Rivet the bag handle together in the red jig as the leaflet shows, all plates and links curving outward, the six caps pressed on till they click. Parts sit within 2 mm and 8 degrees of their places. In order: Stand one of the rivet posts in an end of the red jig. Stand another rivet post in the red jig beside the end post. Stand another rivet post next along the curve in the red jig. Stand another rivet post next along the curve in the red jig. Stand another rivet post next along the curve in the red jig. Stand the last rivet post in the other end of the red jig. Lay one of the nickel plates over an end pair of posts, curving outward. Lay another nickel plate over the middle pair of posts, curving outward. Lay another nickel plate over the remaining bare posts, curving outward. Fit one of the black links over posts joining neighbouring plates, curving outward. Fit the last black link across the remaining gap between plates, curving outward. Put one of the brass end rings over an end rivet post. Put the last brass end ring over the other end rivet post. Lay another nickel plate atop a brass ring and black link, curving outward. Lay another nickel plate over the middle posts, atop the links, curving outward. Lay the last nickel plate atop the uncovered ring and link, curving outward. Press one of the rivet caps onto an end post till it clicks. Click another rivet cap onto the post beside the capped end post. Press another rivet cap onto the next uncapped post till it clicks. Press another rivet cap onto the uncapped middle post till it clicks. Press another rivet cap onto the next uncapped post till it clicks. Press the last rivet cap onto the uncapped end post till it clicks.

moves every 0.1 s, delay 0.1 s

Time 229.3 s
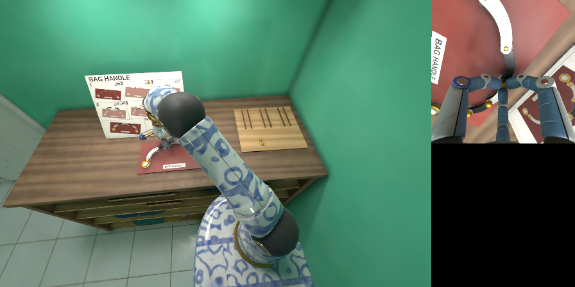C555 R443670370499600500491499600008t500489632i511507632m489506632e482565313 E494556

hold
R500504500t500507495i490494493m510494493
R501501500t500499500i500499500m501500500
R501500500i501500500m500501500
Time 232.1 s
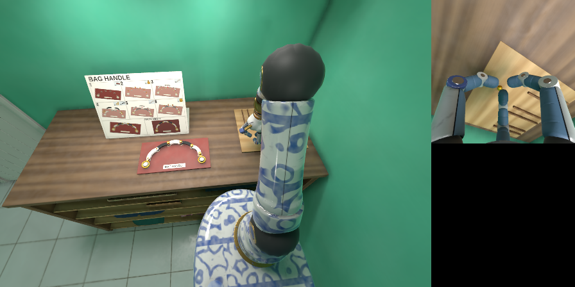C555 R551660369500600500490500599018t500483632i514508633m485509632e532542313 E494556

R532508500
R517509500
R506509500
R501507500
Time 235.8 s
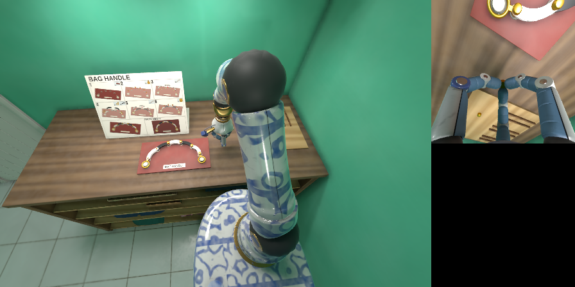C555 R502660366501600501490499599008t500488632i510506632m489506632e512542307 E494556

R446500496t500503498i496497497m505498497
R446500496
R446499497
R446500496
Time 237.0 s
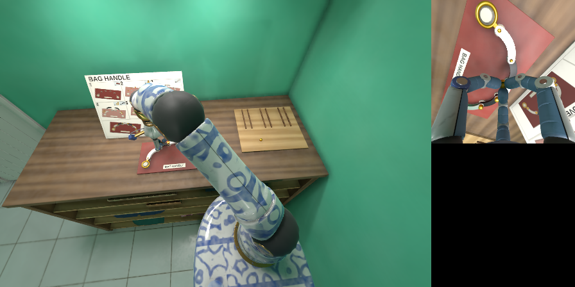C555 R435661362500600500491500600008t500488633i510506632m489506632e481561306 E494556

R484511499t500504497i494496496m506497496
R495510500t500505497
R500506500t500504497
R501503500t500503498i496496497m505498497
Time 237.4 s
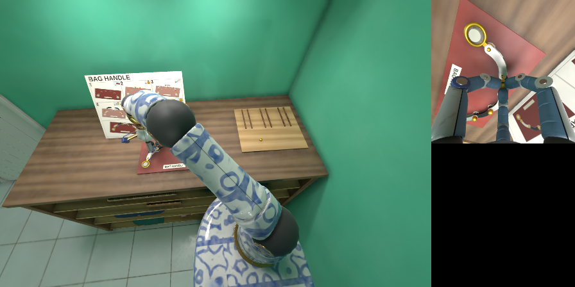C555 R430665362500600500491500600008t500488632i510506633m489506632e478565307 E494556

hold
hold
R500500500m504497497
hold
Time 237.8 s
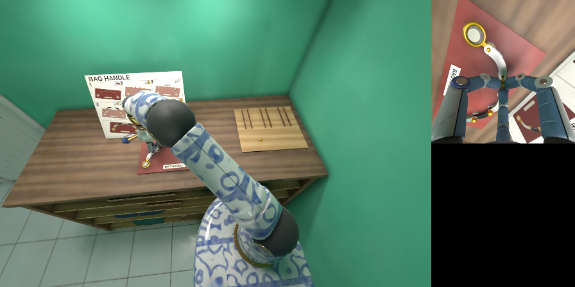C555 R430665362500600500491500600008t500488633i510505633m489506632e478565307 E494556

R500503500
R501507500
R501508500
R500507500
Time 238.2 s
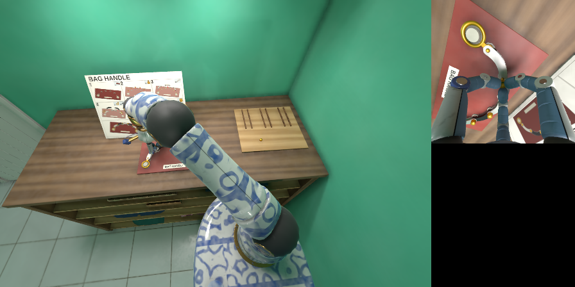C555 R431667362500600500491500600008t500487633i510505633m489506632e477566308 E494556

R500505500
R500504500
hold
R500501500
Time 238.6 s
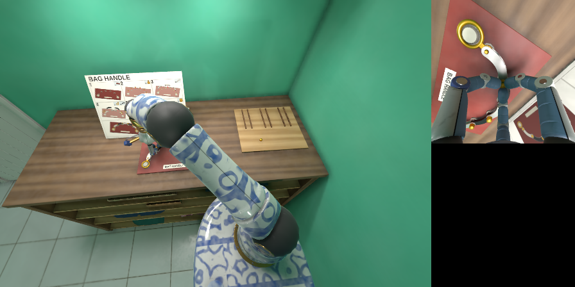C555 R431669362500600500491500600008t500487633i510505633m489506632e477567308 E494556

hold
hold
R500502500t500505497i494496495m505497496
R500504500t500508495i490494492m510494493
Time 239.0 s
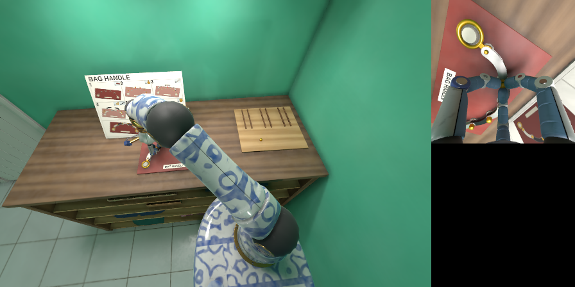C555 R430669362499600500491499600008t500487632i510505632m489506632e477567308 E494556

R500506500t500511493i486492489m513492490
R500507500t500512492i485490487m515491488
R500508500t500513491i483489485m517490486
Rt500514490i482489484m518490485
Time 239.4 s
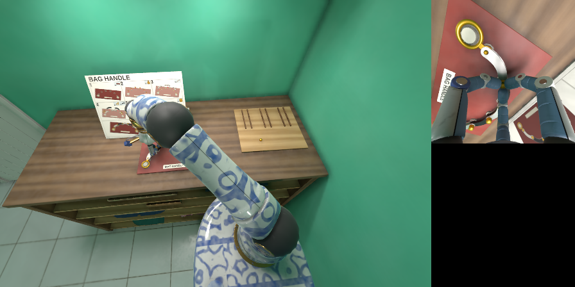C555 R430670362499600501491499600008t500488632i510506632m489506632e476567309 E494556

Rm518490484
hold
Rt500513491i483490486m517490486
R501504500t500506497i492495495m508495495
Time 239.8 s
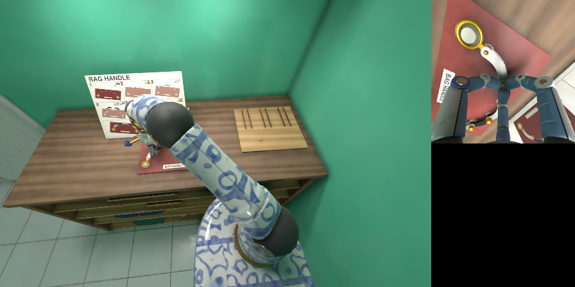C555 R430670362499600501491499600009t500488632i510506632m489506632e476567309 E494556

R501501500t500499500i500499500m501500500
R500500500i501500500m499501500
Rt500498500i502501500m498501500
R500495500t500497500i503502500m497502500
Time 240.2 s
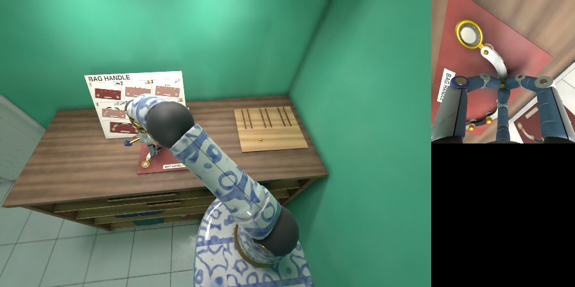C555 R430670362500600500491500600010t500487632i510506632m488507632e477567308 E494556

R501487500t500499500i501501500m499501500
R508481501t500498500i503502500m498501500
R517478502
R530481504
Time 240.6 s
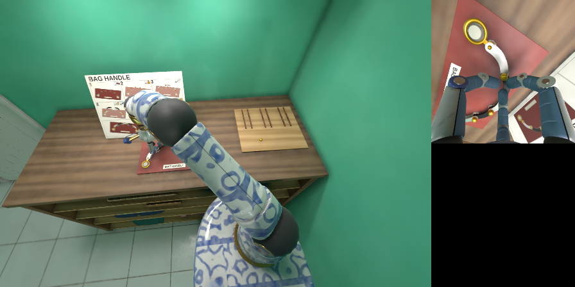C555 R434663362499600501491499600015t500484632i513508632m486508632e480562307 E494556

R542488505t500499501
R549495506
R552498506
R554499506
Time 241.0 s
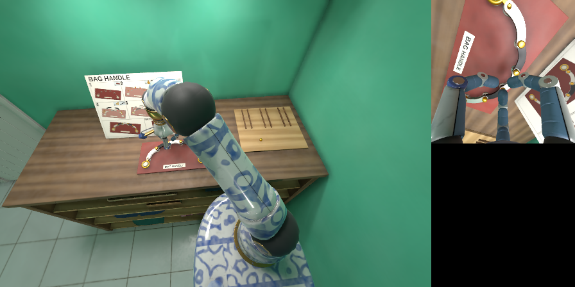C555 R454660364499600501491499600017t500483633i514508632m485508632e491553307 E494556

R555499507e522486500
R554499507
R554499506
R555500507
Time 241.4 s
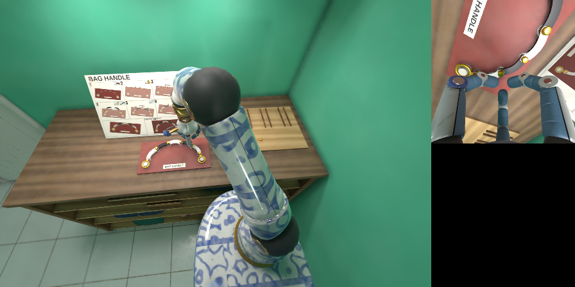C555 R477659367499600501491499600017t500483633i514508632m485508632e501547307 E494556

R555500507
R554500506
R554499506
R554500506500499499500
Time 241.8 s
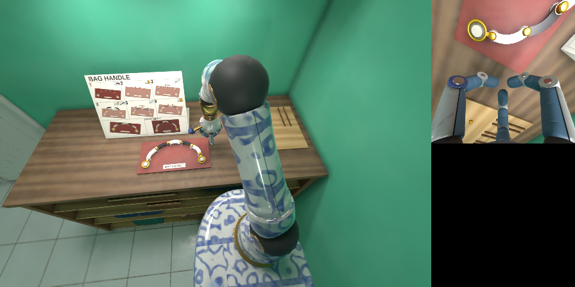C555 R501659369499600501491499600017t500483633i514508632m485508632e511543309 E494556

R554500507
R554499507
R555500506
R555500506
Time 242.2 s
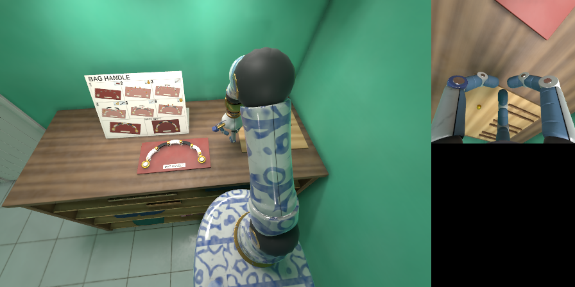C555 R524659372499600501490499599017t500483633i514508632m485508632e521543311 E494556

R554500506
R553501506
R552502506
R545504506
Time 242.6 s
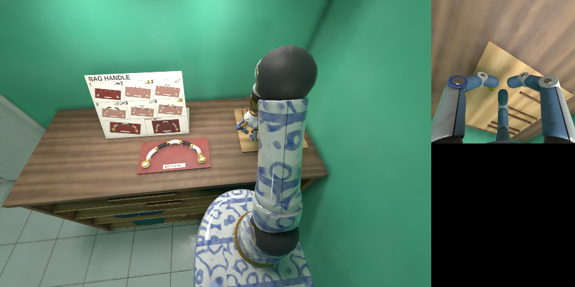C555 R547660374499600500490500599017t500483633i514508632m485508632e531544315 E494556

R536507504
R522509503e506507510
R509511501
R501508500
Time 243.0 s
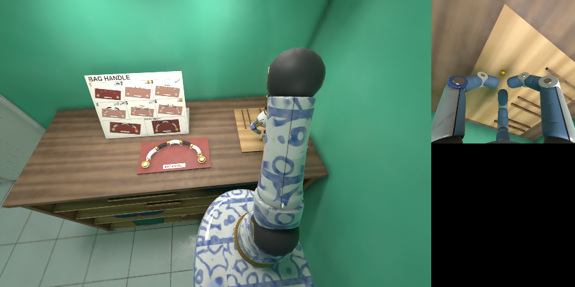C555 R558664375500600500490500599017t500483633i514508632m485508632e535547319 E494556

R499504500
R499501500
hold
hold
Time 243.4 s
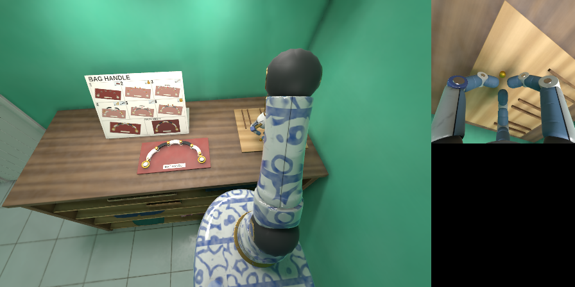C555 R558665375500600501490499599017t500483633i514508632m485508632e535548320 E494556

R500505500
R500510500
R501515500
R501517499
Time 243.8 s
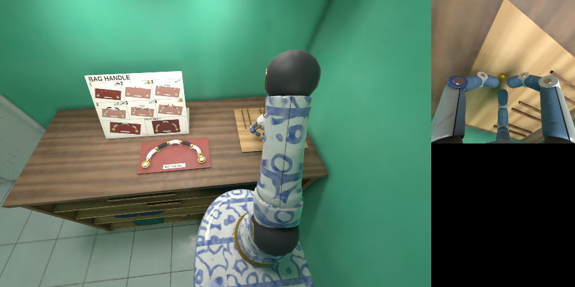C555 R558669375500600500490500599017t500483633i514508632m485508632e535549322 E494556

R500514499
R500509500t500503500i498499501m502499501
R500505500t500506500i496498501m504498501
Rm504498500
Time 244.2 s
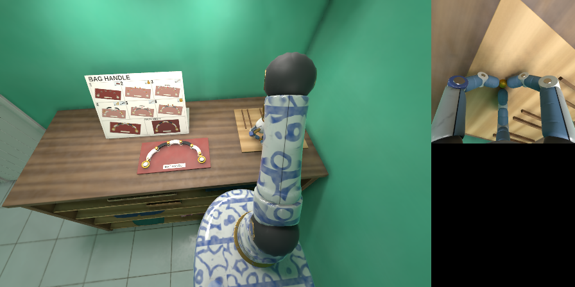C555 R558673375500600500490500599014t500486633i513508633m487507633e536552324 E494556

Rt500505500i495497500m505498500
R500500500t500500499i497498499m501500499
Rt500502498i497498497m503498497
Rt500503497i495497496m505497496
hold
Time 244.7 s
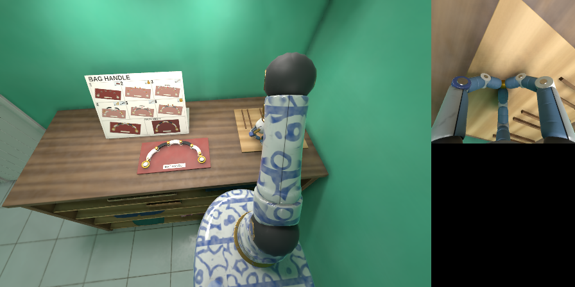C555 R558674375500600501490499599009t500488632i510506633m489506632e536552324 E494556

hold
R500492500
R500484500
R498477499
R494475498
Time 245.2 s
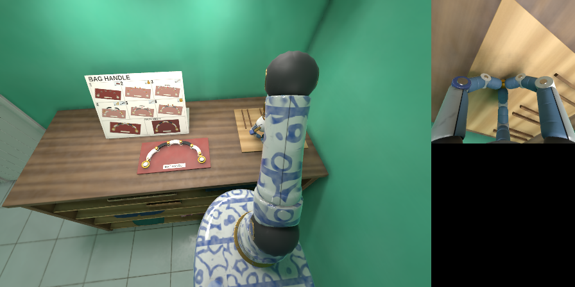C555 R557668375500600501490499599008t500488632i510506633m489506632e535549321 E494556

R482478496t500504497i495497496m505497496
R468483494m506496496
R456489492t500505497i494496495
R451494490
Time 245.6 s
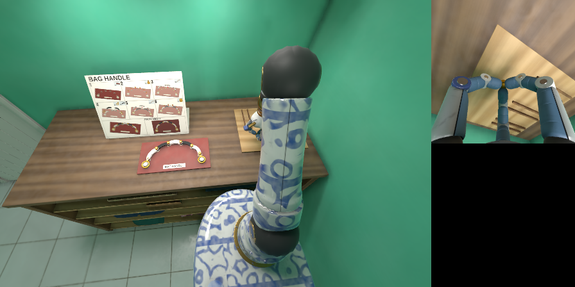C555 R545660373500600501490499599008t500488632i510506633m489506632e529543314 E494556

R447498489m507496495
R445499489
R444500488
R444500488
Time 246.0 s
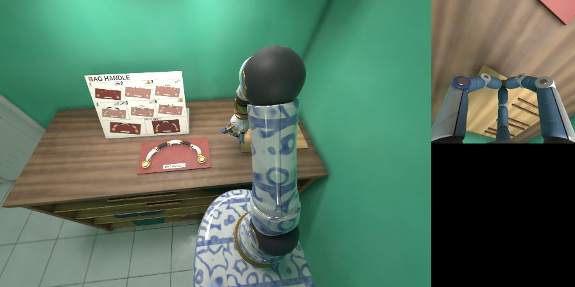C555 R522660368500600501490499599008t500489632i510506632m489506632e520541309 E494556

R444500488
R445500489
R445500489
R444499489
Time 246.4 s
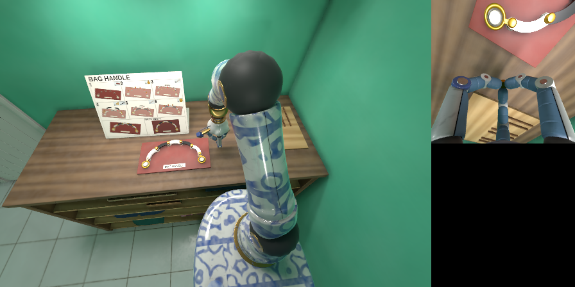C555 R498660364500600501490500600008t500489632i510506632m489506632e510542306 E494556

R444499488
R444500488
R445501488500501501500e474509493
R444500488
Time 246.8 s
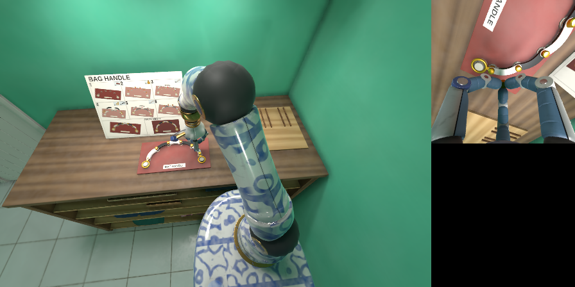C555 R473660359500600500491500600008t500489632i510506632m489506632e500545303 E494556

R444500488
R445500489
R445500489
R445500488
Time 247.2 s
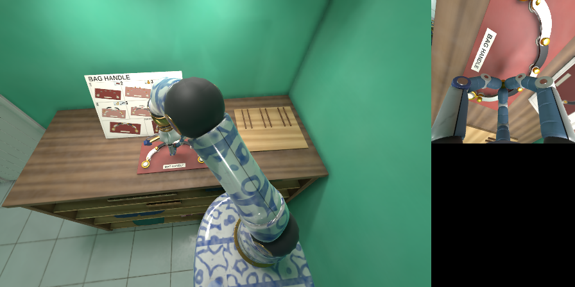C555 R449659354500600500491500600008t500489632i510506632m489506632e489550301 E494556

R446501488
R449502490
R457506491
R467509493
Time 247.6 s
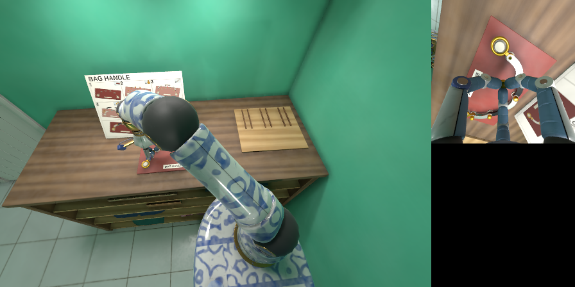C555 R428661350500600500491500600008t500489632i510506632m489506632e478559300 E494556

R482511497
R495511499
R500507500
R501503500m506495495
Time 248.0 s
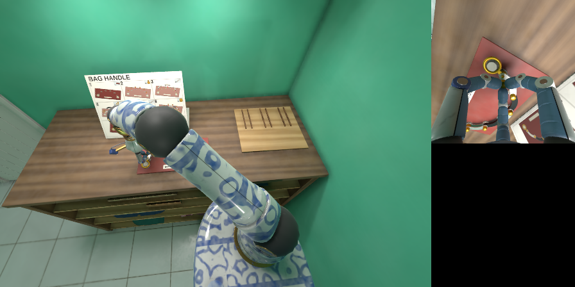C555 R423665349500600501491499600008t500489632i510506632m489506632e475563301 E494556

hold
hold
hold
R500505500
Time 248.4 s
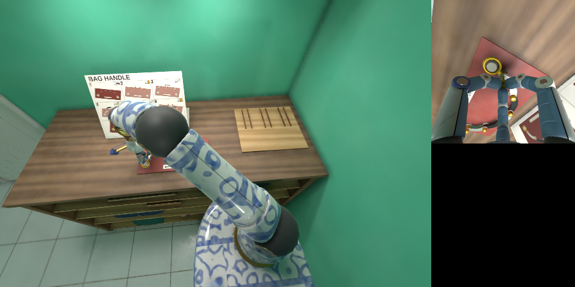C555 R423665349499600501491499600008t500488632i510506632m489506632e475563301 E494556

R500509499
R500508499
R500505500
R500505500
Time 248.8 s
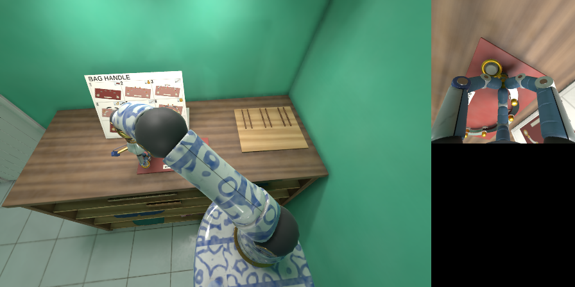C555 R423668349500600501491499600008t500488632i510506632m489506632e474564301 E494556

R500504500
hold
hold
R500503500t500507495i492495494m508494494
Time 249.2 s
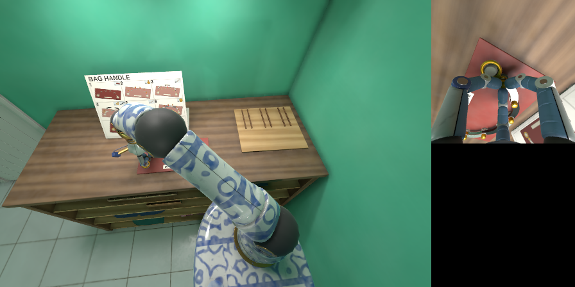C555 R423669349499600501491499600008t500488632i510506632m489506632e474565301 E494556

R500505500t500511492i486491489m514491489
R501507500t500514490i483489485m517489485
R501508500
R500508500t500514490
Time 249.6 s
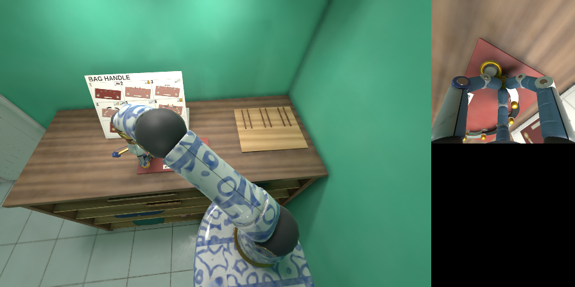C555 R423670349499600501491499600008t500489632i510506632m489506632e474565302 E494556

hold
Ri482489484m519490484
hold
Rt500511493i486492489m515492489
R501504500t500504498i495497497m505497497
R501501500t500499500i500500501m500500501
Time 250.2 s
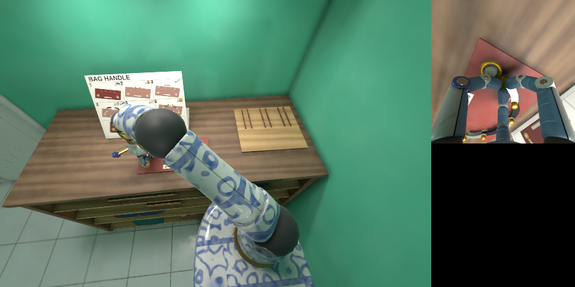C555 R422670349499600501491499600008t500489632i510506632m489506632e474565302 E494556

R501500500t500498500i501501500m499501500
R500499500t500497500i502501500m498501500
R500494500t500497500i503502500m497502500
R500486500
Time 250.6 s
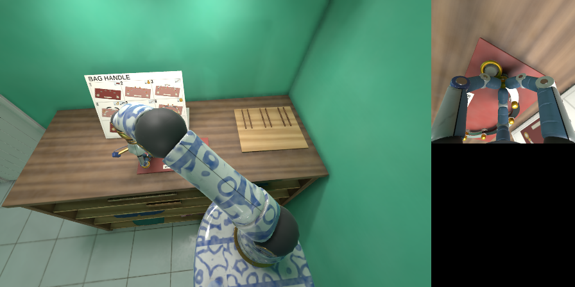C555 R423669349500600501491499600011t500486632i511507632m488507632e474565301 E494556

R500474500t500493500i507504500m493504500
R500465501t500488500i511506500m489506500
R502461503t500483502i515508501m486508502
R503458505t500484506i515509507m485509507
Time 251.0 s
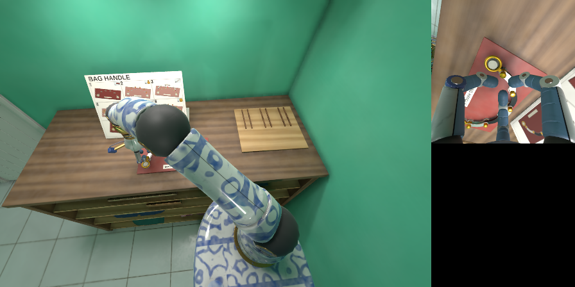C555 R423657349499600501491499600030t500477632i519511632m480511632e478559299 E494556

R504457508t500489506
R505458510
R506463510
R505470509i501500500
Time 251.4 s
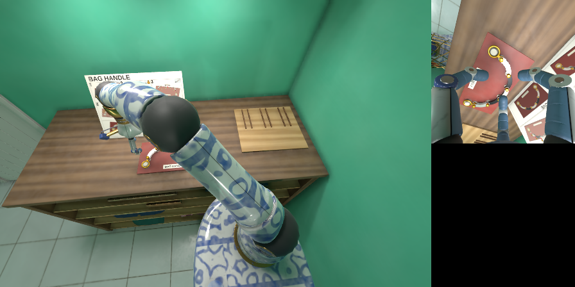C555 R425639353499600501491499600058t500463638i532519639m468519639e483554299 E494556

R503480506
R501488503
R501494501
Rt500499501
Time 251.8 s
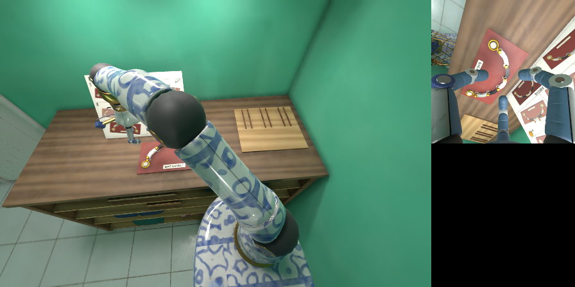C555 R426631355499600501491499600058t500464639i532519639m467519639e484553299 E494556

hold
hold
hold
hold
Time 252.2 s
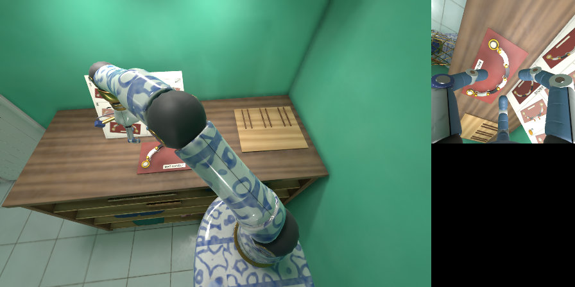C555 R426631355499600501491499600059t500463639i532519639m467519639e484553299 E494556

hold
hold
hold
hold
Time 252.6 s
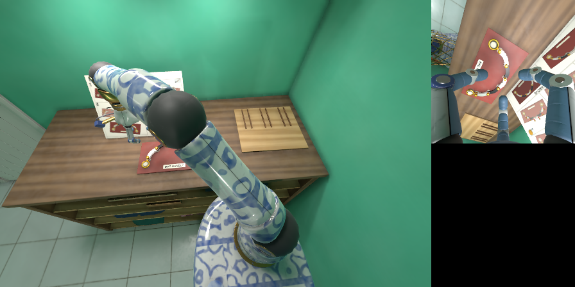C555 R426631355499600501491499600059t500463639i532519639m467519639e484553299 E494556

done
